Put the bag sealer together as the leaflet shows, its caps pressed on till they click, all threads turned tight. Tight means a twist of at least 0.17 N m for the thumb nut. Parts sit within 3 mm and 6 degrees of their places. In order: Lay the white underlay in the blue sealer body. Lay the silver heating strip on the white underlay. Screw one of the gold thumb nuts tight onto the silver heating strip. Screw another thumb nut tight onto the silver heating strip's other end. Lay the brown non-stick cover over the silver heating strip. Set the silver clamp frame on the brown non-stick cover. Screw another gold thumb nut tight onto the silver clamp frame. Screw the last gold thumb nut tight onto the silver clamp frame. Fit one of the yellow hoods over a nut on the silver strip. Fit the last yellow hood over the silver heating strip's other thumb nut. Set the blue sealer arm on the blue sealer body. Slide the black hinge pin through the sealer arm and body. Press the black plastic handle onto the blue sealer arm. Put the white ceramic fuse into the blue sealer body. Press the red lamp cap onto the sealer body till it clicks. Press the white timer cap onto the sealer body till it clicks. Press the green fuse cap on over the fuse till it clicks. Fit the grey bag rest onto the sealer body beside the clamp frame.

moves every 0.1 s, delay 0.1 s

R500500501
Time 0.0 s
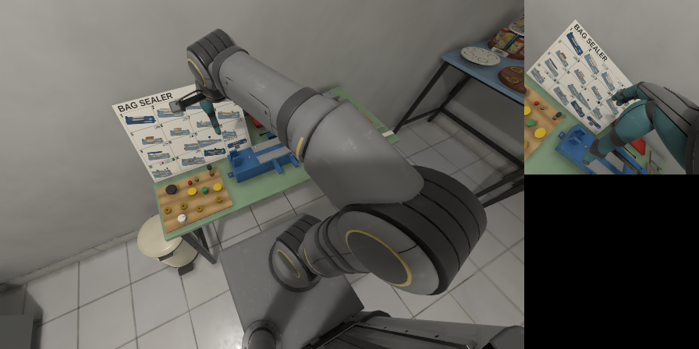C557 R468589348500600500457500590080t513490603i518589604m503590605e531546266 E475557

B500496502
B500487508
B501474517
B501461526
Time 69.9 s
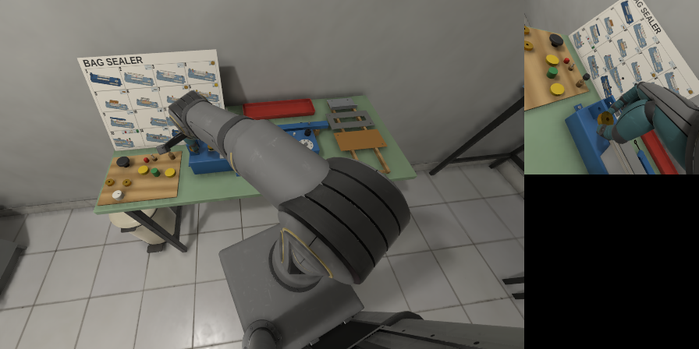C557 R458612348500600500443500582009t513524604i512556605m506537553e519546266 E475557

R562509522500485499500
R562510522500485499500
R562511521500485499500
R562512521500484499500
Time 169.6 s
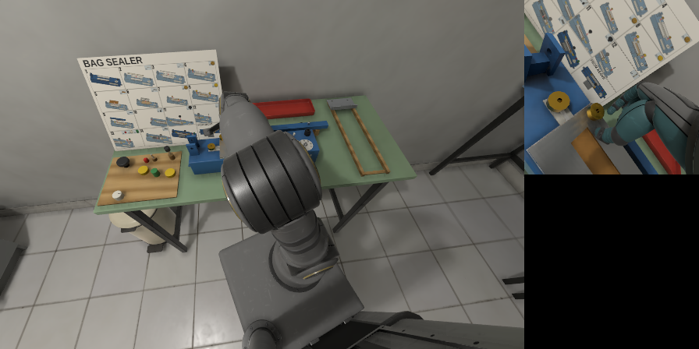C557 R470626373501600500465500594016t513519604i512559605m506536559e501549280 E475557

R484499495500498501500m500500502e495502498
R483499493500498500500m499500502
R480500494500497500500t505502500
R481500494t507505500
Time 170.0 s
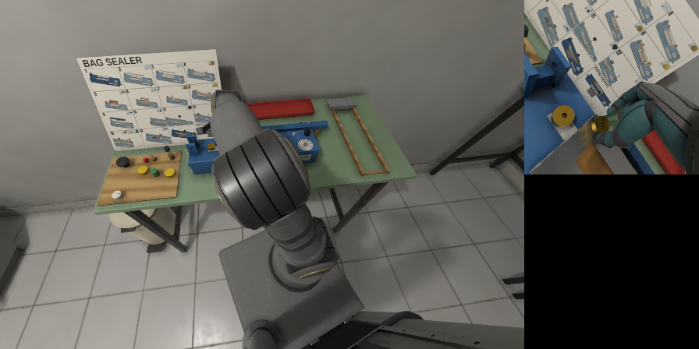C557 R464626371500600500462500593022t508513605i513559605m505536561e498549279 E475557

R492499484501498500500t507508500
R506499476500498500500t504509499
R515500481t500503500
R518501496499498501500t499500500
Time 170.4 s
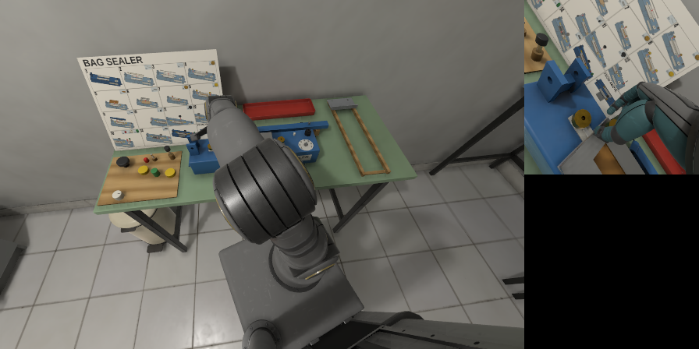C557 R464626365500600500460500592013t515521604i513559605m505536562e502548275 E475557

R517501507500498500500t498498500
R519501509500498500500i499500500
R522501507i499497500
R521501507499499500500i499493500
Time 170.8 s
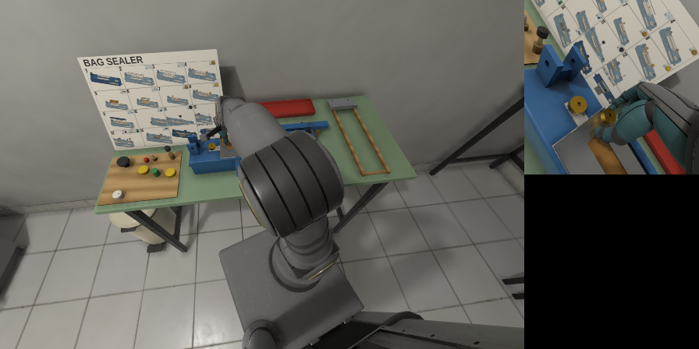C557 R470626367500600500457499590019t513520604i513566606m505536562e508547277 E475557

R510500512500499500500i500491499e505499512
R498498520500498500500i500493499e492503516
R490499523i500498500e481506516
R486500514i500501500e483505510
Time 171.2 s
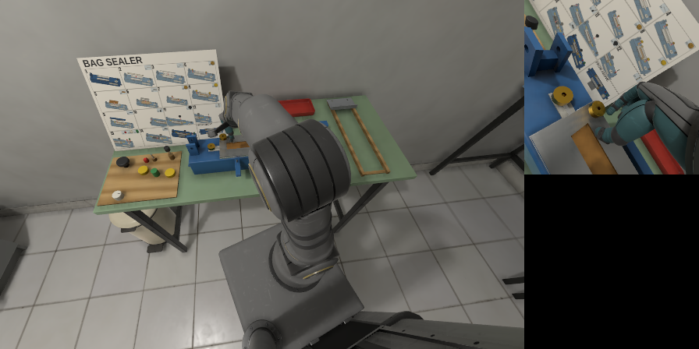C557 R471626372500600500456500590014t513519604i513558605m505536562e506547282 E475557

R485501501500498500500
R485500493
R484500491500498500500
R482500492500498500500t505501500
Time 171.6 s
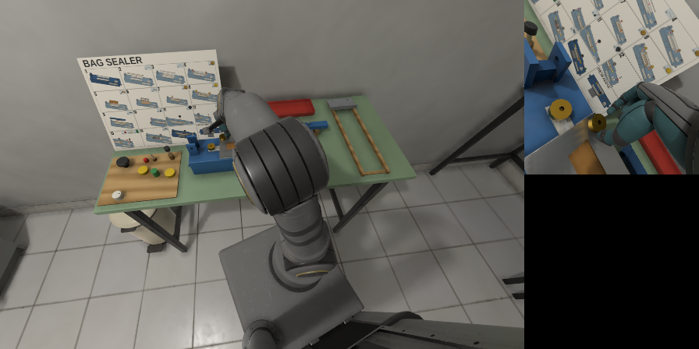C557 R466626372500600500454500589019t507516604i513559605m505536562e504548282 E475557

R481500493500498500500t507504500
R490499489t508508500
R502499483500499500500t505509500
R512499478500498501500t501503500
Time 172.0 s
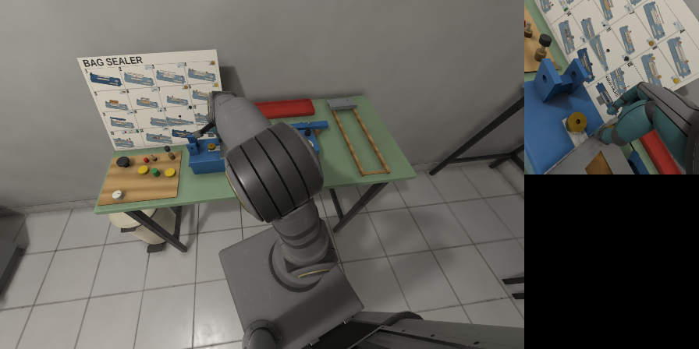C557 R462626368500600500452500588015t515520604i513559605m505536562e504548280 E475557

R515500487t498500500
R515501500499498500500
R516501509t498499500
R518500511500498499500
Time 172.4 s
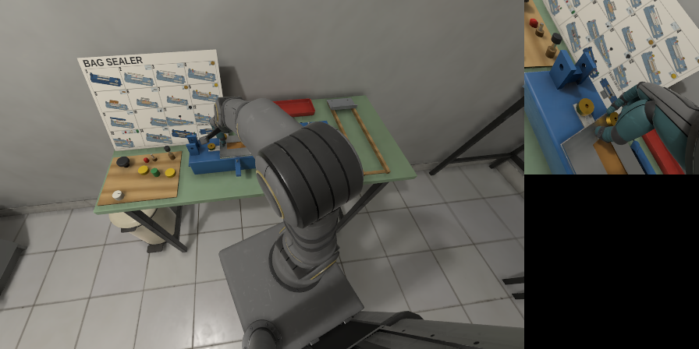C557 R467626366500600500450500587017t513520605i514564606m505536562e512546280 E475557

R521501510500498500500
R521500508i499493500
R511499510499499500500i500491499e527500518
R499499514500499500500i500493499e532503528
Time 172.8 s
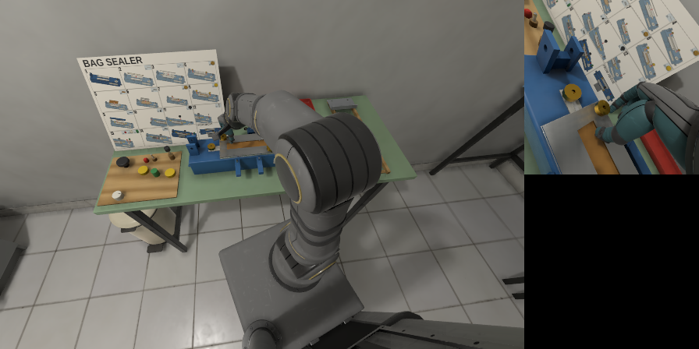C557 R472626368500600500448500586015t513520605i513560606m505536562e517545283 E475557

R491501518i500498500
R489502519500499500500i500501500
R487501509
R487500499500498500500
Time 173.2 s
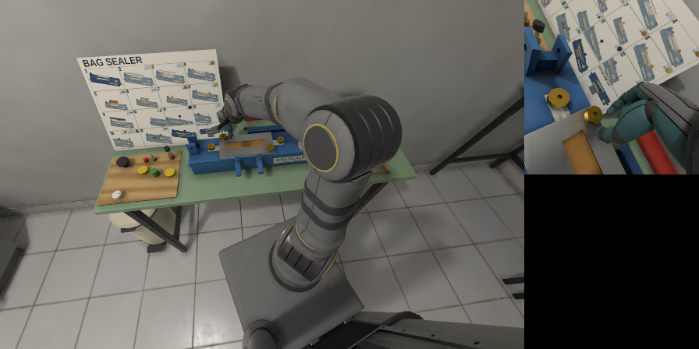C557 R469626374500600500447500585015t513520605i513559605m505536562e525547294 E475557

R486500491501498500500
R485499489500497500500
R482499490t505500500
R481499491500498500500t508503500
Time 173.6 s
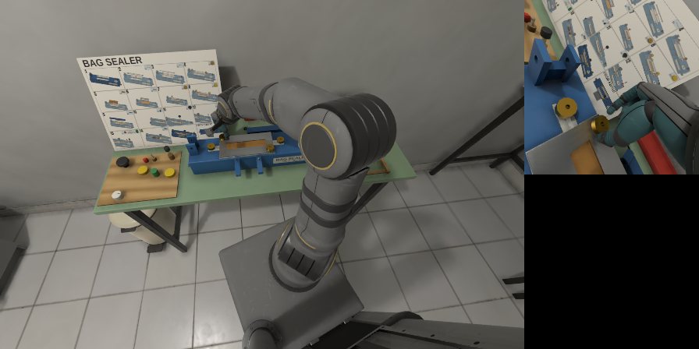C557 R464626371500600500445500583021t507514605i513559605m505536562e523547294 E475557

R489499489t509507500
R501499485500498500500t506509499
R512499481t501503499
R515500485t498500500
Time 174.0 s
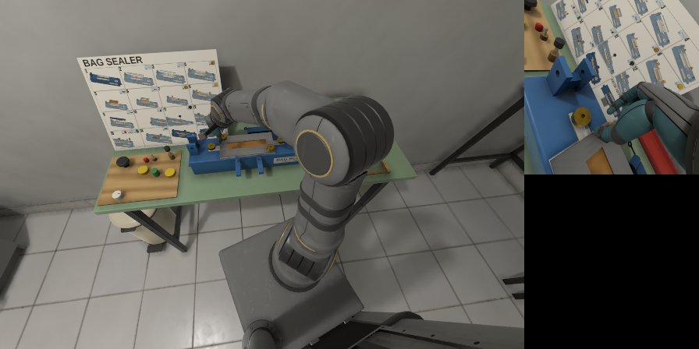C557 R463626366500600500443500582014t515521604i513559605m505536562e521546288 E475557

R515501497500499500500
R514501507500498500500
R515500512
R518500513500498500500
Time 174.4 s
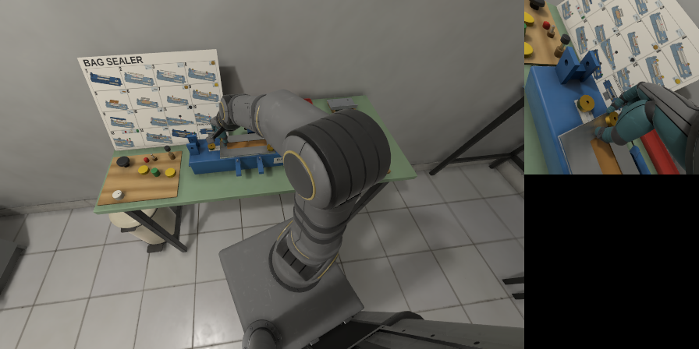C557 R467626366500600500441500581017t513520604i514563606m505536562e519545284 E475557

R521500511
R515500511499498500500i499491499
R501499517i500491499
R488500523500498500500i500496500
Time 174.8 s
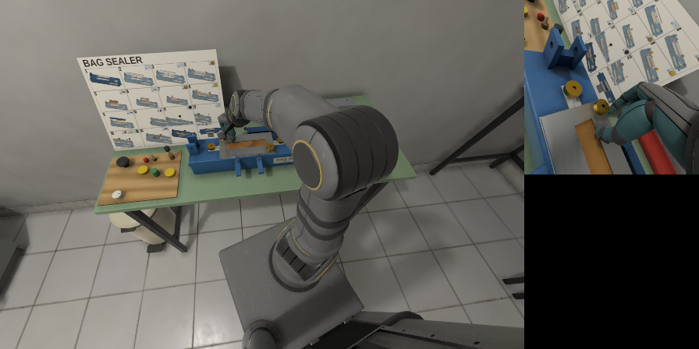C557 R472626370500600500440500580015t513520605i513559605m505536562e523546288 E475557

R486501520i500500501
Ri500501500
hold
R500500501
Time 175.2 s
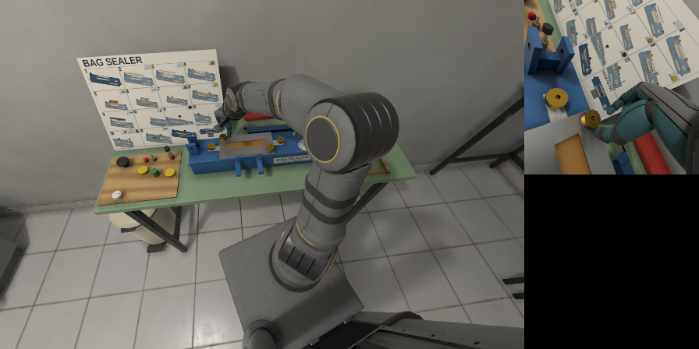C557 R468626375500600500439500579015t513520605i513559605m505536562e526548296 E475557

hold
hold
R496499495
R492499490500499500500
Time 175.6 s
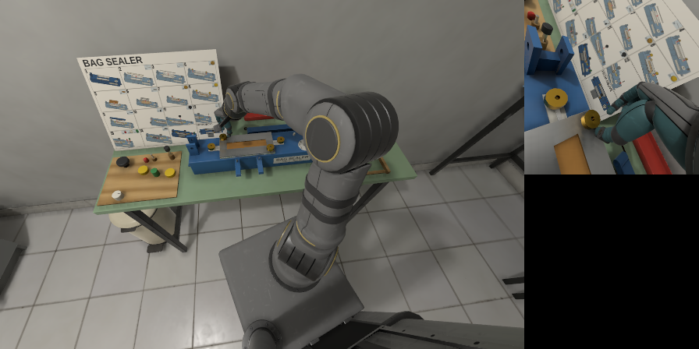C557 R468626375500600500439500579015t513520605i513559605m505536562e526548296 E475557

R488500487500498500500
R486500488
R483500489500498500500
R482499489500498500500t507503500
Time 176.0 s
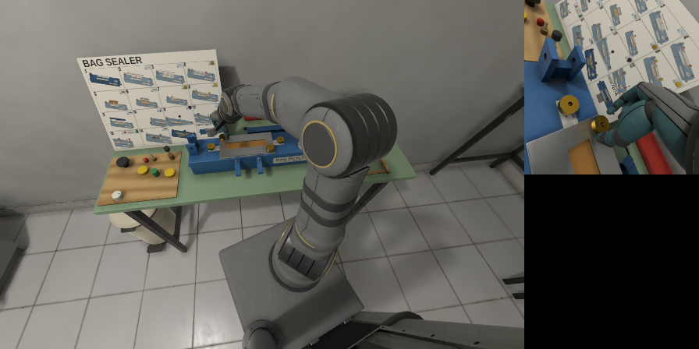C557 R463626370500600500437500578021t509513605i513559605m505536562e524547294 E475557

R492499487500498500500t508507499
R506499483500498500500t506509499
R517500482t501503500
R517501491500498500500t498500500
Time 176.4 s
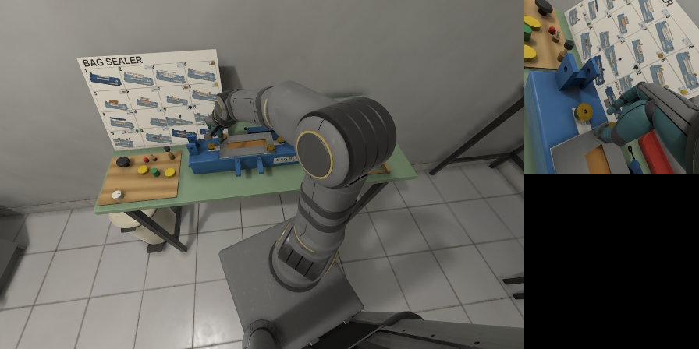C557 R464626365500600501436500576014t515521604i513559605m505536562e521546287 E475557

R514501503
R513500512499498501500t498499500
R516500514499498500500
R519500514
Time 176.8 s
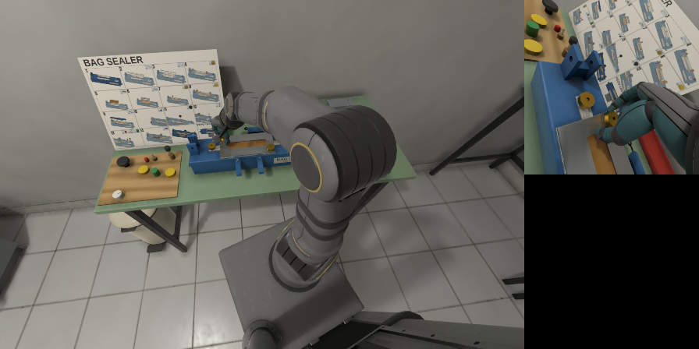C557 R469626367500600500433500574018t513520604i513566606m505536562e522546287 E475557

R518500513500499500500i499493499
R503499517500499500500i499491499
R488500522500498500500i500492499
R480501515i500498500
